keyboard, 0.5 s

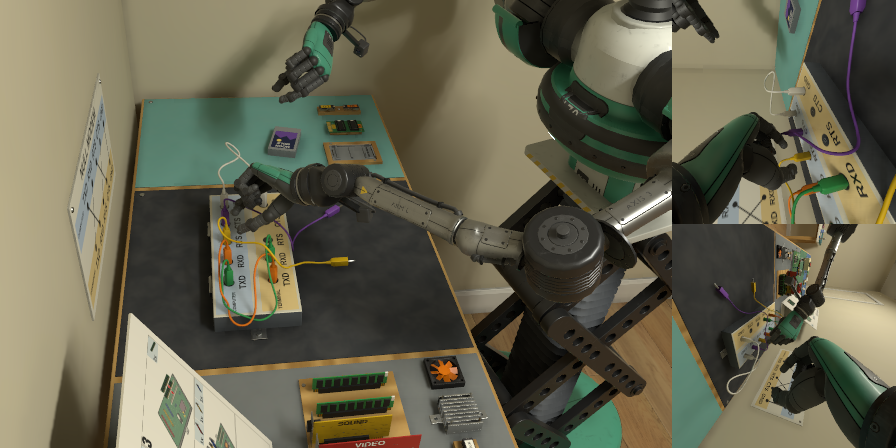R -58 608 1136, -77 58 -28, 34 1 -94, 14, tips 15 27 124, 15 68 126, 6 43 74, -10 40 66, -21 39 59. L -110 723 904, -72 67 -20, 33 8 -94, 15, tips 15 -26 124, 15 -68 125, 6 -43 74, -10 -41 64, -22 -40 57. Base. Camera 1629, 4 63 78, 100 -7 0

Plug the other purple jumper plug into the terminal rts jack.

R> x1 L> d53 r41 w36 i15 q7 l26 x1 ring 0 0 2 little 0 1 2
